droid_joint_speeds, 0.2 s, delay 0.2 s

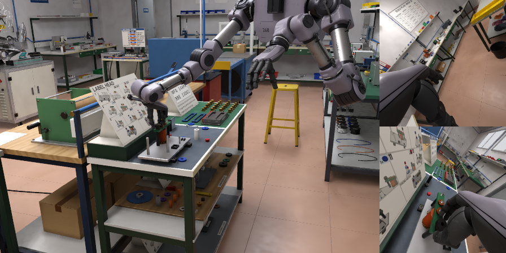R joints 47 2 25 -13 -109 159, 498 -355 938, -4 -1 -100, -94 -33 4, 34, tips 16 22 124, 23 70 125, 5 72 126, -11 40 61, -28 39 54. L joints 14 27 138 -160 104 -172, 438 231 1196, 13 16 -98, -99 11 -12, 96, tips 15 12 123, 26 -105 124, 5 -106 125, -16 -106 122, -40 -102 103. Torso joints 627. Base. Camera 1345 1000 1424, -58 -76 -30, -79 62 -2

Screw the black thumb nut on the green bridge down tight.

[-0.83, -0.20, 1.24, -1.11, 0.61, -2.05, 0.65, 0.000, 0.000, 0.000, 0.000, 0.000, 0.000, 0.000, 0.000, 0.000, 0.001, 0.000, 0.005, 0.000, -0.001, 0.005, 0.01, -0.04, -0.01, -0.03, 0.00, -0.03, 0.00, 0.000, 0.000, 0.000, 0.000, 0.000, 0.000, 0.000, 0.000, 0.000, 0.000, 0.000, 0.000, 0.000, 0.000, 0.000, 0.001, 0.000, 0.000, 0.00]
